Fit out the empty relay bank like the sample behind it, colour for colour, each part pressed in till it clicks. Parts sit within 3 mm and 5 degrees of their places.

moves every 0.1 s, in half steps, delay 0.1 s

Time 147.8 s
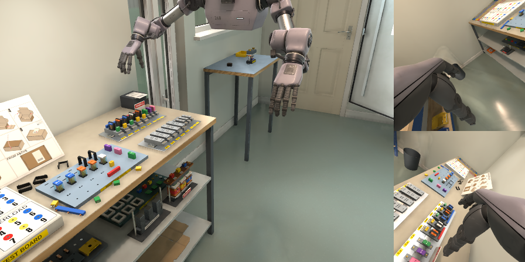C526 R416591618500600500449500414096t515488623i526605624m505606625r484606622l460602603e433556721 L564591477500600500551500586096t515512623i526395624m505394625r484394622l460398603e602579565

hold
Lm500502500
Lm500519499r501511501l500502501
Lm500544485r504542494l505524507
Li500501500m500555462r505563467l511553495
Lm500540457r503550447l512560467
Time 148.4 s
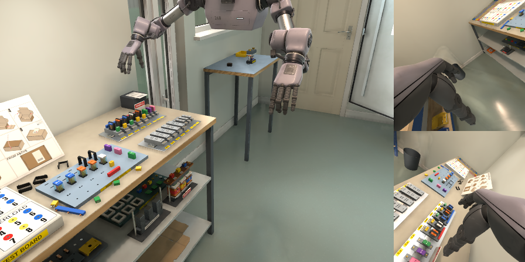C526 R416591618500600500449500414096t515488623i526605624m505606625r484606622l460602603e433556721 L564591477500600500551500586080t515512623i526395625m505440609r488439613l466426609e602579565

Lm500517470r501521458l507537454
Li500499500m500504487r500503480l501509466
Lm500501494r500501493l499498485
Li500502501m500500495r500500495l500499494
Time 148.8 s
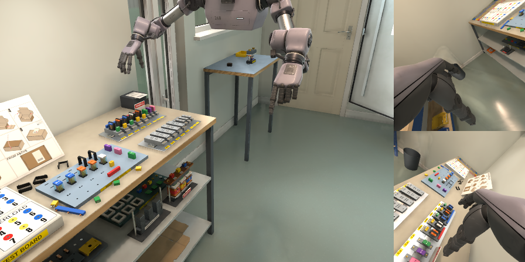C526 R416591618500600500449500414096t515488623i526605624m505606625r484606622l460602603e433556721 L564591477500600500551500586072t515512623i526394624m505457577r489461570l473462563e602579565

R509508498497498497500 L503494510t500497501i499508501
R525522495492496494500 L506482526499498498500t500493501i499511501
R550542492483492489500 L518480556497496497500t500490501i499511500
R575560490475490482500 L528486589497496497500t500489501i499510500
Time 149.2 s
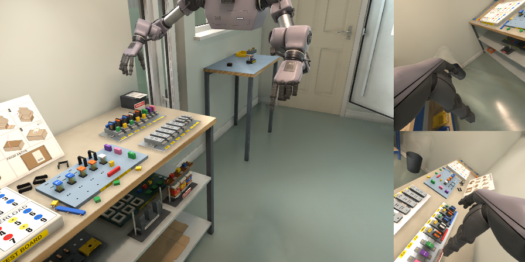C526 R422595617505600494452497412096t515488623i526605624m505606625r484606622l460602603e438562722 L566588483501600499549501587059t515505624i525407626m505456574r489460566l473462560e607580568

R591566494465490480500 L536500611497498497500t500490500i499510500
R602564498459496479500 L536512618497498497500t500490500i499510500
R604556509455504483500 L535526617t500489500i499510500
R603546520451514489500 L535536614500502500500t500489500i499510500
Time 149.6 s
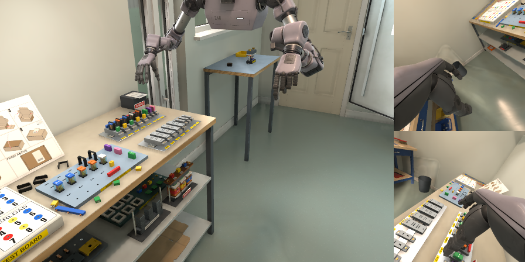C526 R442608615518593467453479414096t515488623i526605624m505606625r484606622l460602603e468578730 L573590506503600496548502588039t515492625i524419626m505456574r489460566l473462560e630581584

R587532532455522496500 L534548610500504503500t500490500i499511500
R561518535466526503500 L532558604501504504500t500491500i499511500
R533508527480522504500 L528570599502504506500t500492500i500505500
R514504514 L525582592502506506500t500492500i500503500
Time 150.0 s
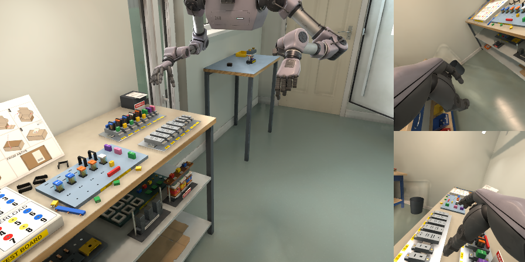C526 R456612621511581442441459431096t515488623i526605624m505606625r484606622l460602603e507578735 L581601528502600495550503587021t515481625i522432626m505456574r489460566l473462560e659562598

L519596578502506506500t500495499i499508498r500500499l500500499
L514606564504504505500t501480494i498523492m500500497r500500497l500500498
L514610548503502503500t500499500i500499500m500500501r500499500l500501500
L511614532503502503500t500496500i500499501m500500501l500500501
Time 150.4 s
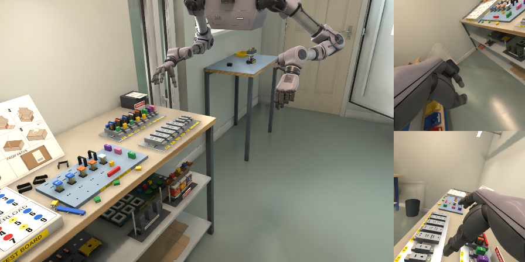C526 R456612621510581442440458431096t515488623i526605624m505606625r484606622l460602603e508578735 L583619541499600497552504585001t516467622i521447622m505456573r489460564l473462559e659567616

L505604522t499507503i501487504r500500502l500500501
L501574510
L501544502
L502516499
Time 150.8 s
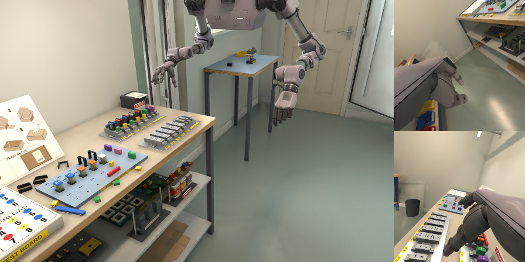C526 R456612621510581442440458431096t515488623i526605624m505606625r484606622l460602603e508578735 L585639545497600498553503585013t515473625i522434626m505457574r489460566l473463560e645581633

hold
L500500500
hold
B500502499
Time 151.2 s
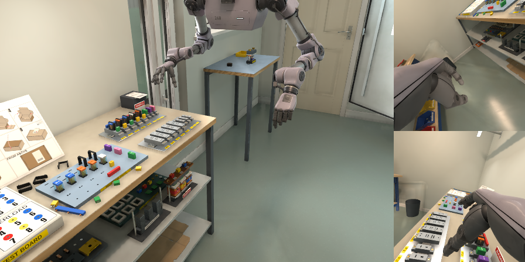C526 R456612621510581442440459431096t515488623i526605624m505606625r484606622l460602603e508578735 L585640545498600498553503585014t515474625i522433626m505457574r489460566l473463560e644581633

B500506495
B499511489
B499518483
B499524478
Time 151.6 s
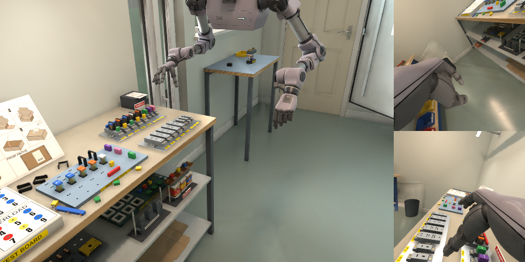C526 R458612622509581442439458433096t515488623i526605624m505606625r484606622l460602603e511578734 L585640543497600498554503584014t515474625i522433626m505457574r489460566l473463560e646581631

B499530473
B499535467
R502500499 B499540463
B499546458
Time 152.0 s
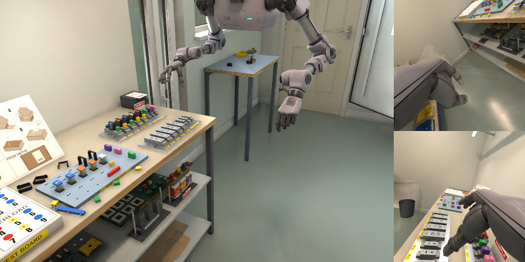C526 R468612623504581441433459439096t515488623i526605624m505606625r484606622l460602603e533578730 L586640532497600498562503578014t515474625i522433626m505457574r489460566l473463560e656581613

B499551453
B499555449
B499558446
B499563442
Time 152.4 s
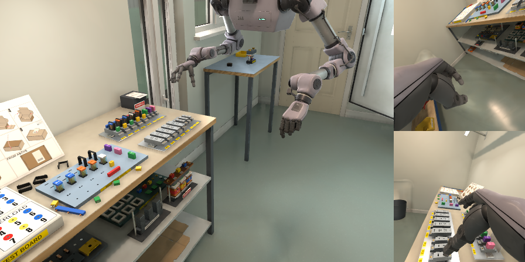C526 R483612624495581441424459449096t515488623i526605624m505606625r484606622l460602603e563578719 L587640516497600498573503568014t515474625i522433626m505457574r489460566l473463560e668581586

B499565440
B500569436
B500570434
B500572433
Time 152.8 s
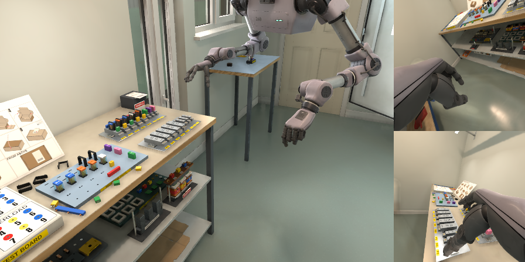C526 R502612621484581443416459464096t515488623i526605624m505606625r484606622l460602603e598578701 L585640496497600499584503554014t515474625i522433626m505457574r489460566l473463560e676581550

B500576430
B500575431
B500577428
B500577429
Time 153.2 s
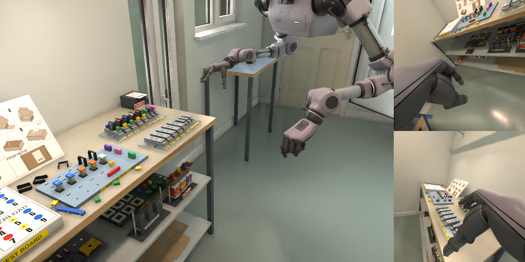C526 R522612614473581448411459482096t515488623i526605624m505606625r484606622l460602603e632578672 L577640475497600499594503535014t515474625i522433626m505457574r489460566l473463560e678581509

B500576430
B500576429
B500575430
B500574432
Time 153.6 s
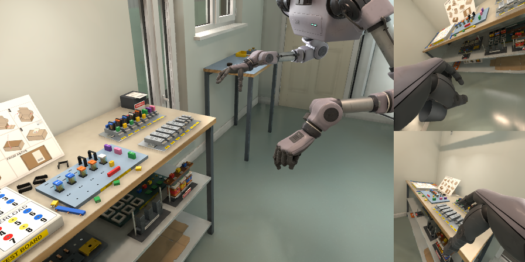C526 R540612603463581454409459500096t515488623i526605624m505606625r484606622l460602603e660578638 L566640456497600500599503516014t515474625i522433626m505457574r489460566l473463560e672581469

B500571434
B500568437
L498500501501500502500 B499565439
B499562443
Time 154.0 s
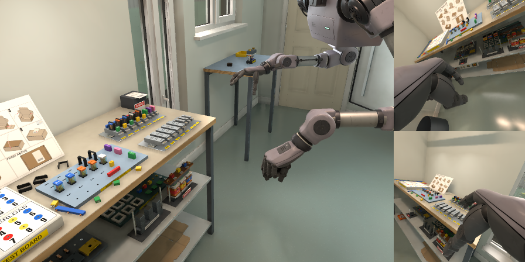C526 R554612590455581462411458517096t515488623i526605624m505606625r484606622l460602603e678578602 L552640440497600501600503497014t515474625i522433626m505457574r489460566l473463560e659581433

B499558447
B499554450
B499549454
B499544459
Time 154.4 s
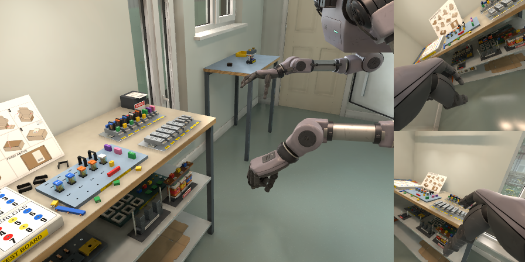C526 R564612577450581469414459530096t515488623i526605624m505606625r484606622l460602603e688578571 L540639430497600501598504482014t515474625i522433626m505457574r489460566l473463560e644581407

B499539464
B499534468
B499528474
B499522479
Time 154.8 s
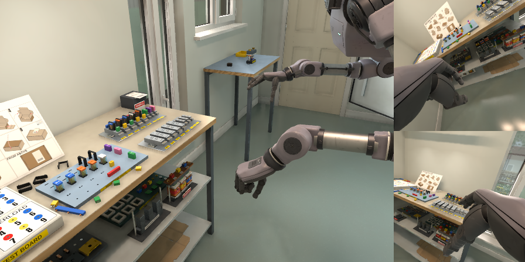C526 R568612570447581473417458538096t515488623i526605624m505606625r484606622l460602603e691578555 L531639425497600502596504474014t515474625i522433626m505457574r489460566l473463560e635581395

B499516485
B499510491
B499505496
B500503497
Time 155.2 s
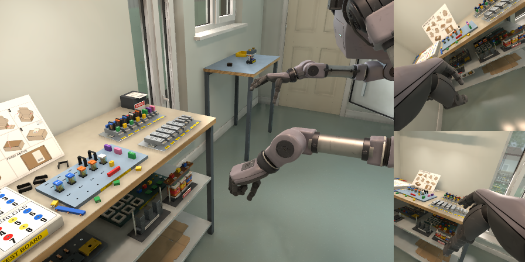C526 R570612566446581476419459541096t515488623i526605624m505606625r484606622l460602603e693578544 L528639423497600502595504470014t515474625i522433626m505457574r489460566l473463560e628581387

B500507494
B499513488
B499520482
B499526477
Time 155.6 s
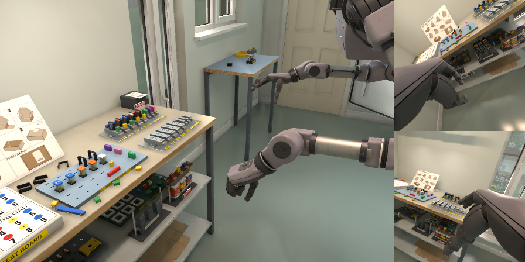C526 R572612564446581477420459543096t515488623i526605624m505606625r484606622l460602603e694578538 L525640422497600502594504467014t515474625i522433626m505457574r489460566l473463560e624581383

B499532472
B499537468
B499541463
B499546459
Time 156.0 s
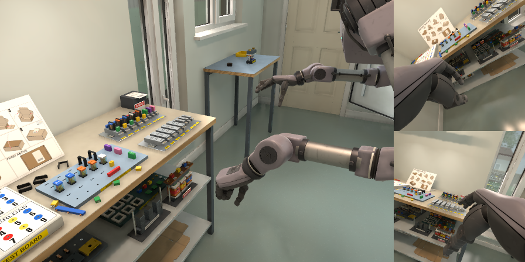C526 R574612556444581481424459549096t515488623i526605624m505606625r484606622l460602603e694578524 L517640418497600502592504460014t515474625i522433626m505457574r489460566l473463560e615581373

B499551454
B499556450
B499559447
B499563443
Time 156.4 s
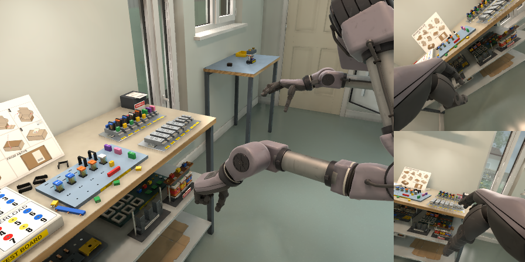C526 R578612540442581490432458561096t515488623i526605624m505606625r484606622l460602603e691578486 L500640413497600503584504446014t515474625i522433626m505457574r489460566l473463560e588581352

L499498498 B499567440
B499570438
B500572436
B500573434
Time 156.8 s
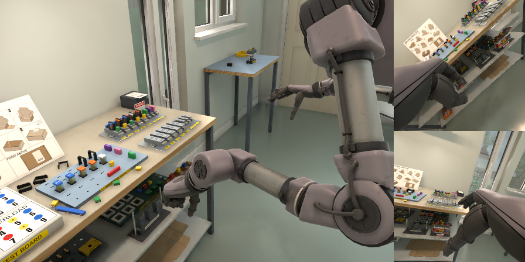C526 R580612520441581501444459572096t515488623i526605624m505606625r484606622l460602603e681578448 L480639409498600503573504432014t515474625i522433626m505457574r489460566l473463560e556581334

B500576431
B500576432
B500576432
B500576432
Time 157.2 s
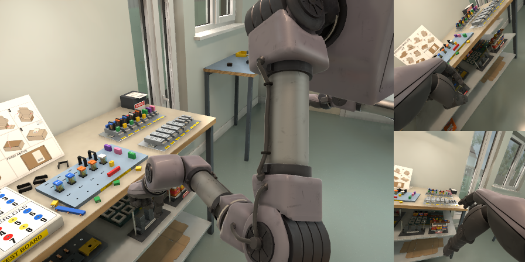C526 R578612499442581513460459582096t515488623i526605624m505606625r484606622l460602603e662578408 L458640410499600503558504419014t515474625i522433626m505457574r489460566l473463560e516581321

B500575432
B500575433
B500576432
B500575433
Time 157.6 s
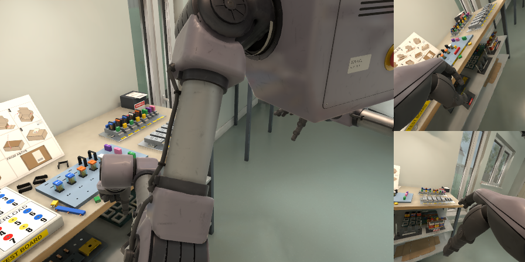C526 R571612479446581524477459588096t515488623i526605624m505606625r484606622l460602603e636578373 L436639415499600504541504409014t515474625i522433626m505457574r489460566l473463560e476581317

B500571437
B500569438
B499565442
B499561445
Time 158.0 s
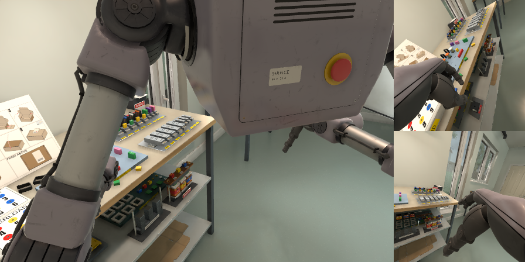C526 R561612462451581533493459591096t515488623i526605624m505606625r484606622l460602603e606578346 L417639424500600504524504403014t515474625i522433626m505457574r489460566l473463560e439581319

B499558448
B499554451
B499550455
B499545459
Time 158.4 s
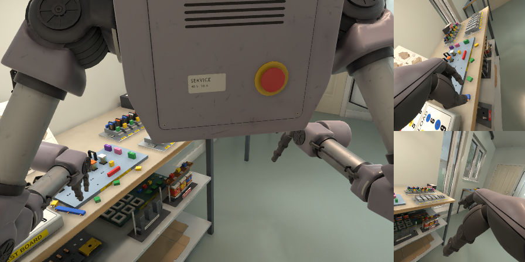C526 R552612450456581540506459591096t515488623i526605624m505606625r484606622l460602603e580578328 L403639433501600504510504401014t515474625i522433626m505457574r489460566l473463560e410581326

B499540464
B499535469
B499530474
B499524479
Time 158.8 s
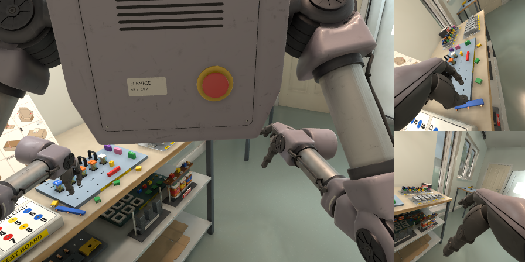C526 R545612443460581544515458590096t515488623i526605624m505606625r484606622l460602603e561578319 L395639440501600504500504400014t515474625i522433626m505457574r489460566l473463560e391581333

B499518484
B499512489
B499506494
hold
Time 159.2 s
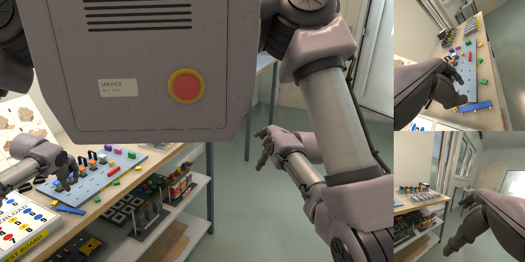C526 R542612440462581545518458589096t515488623i526605624m505606625r484606622l460602603e553578316 L392639443501600504497504400014t515474625i522433626m505457574r489460566l473463560e385581336

hold
hold
hold
hold
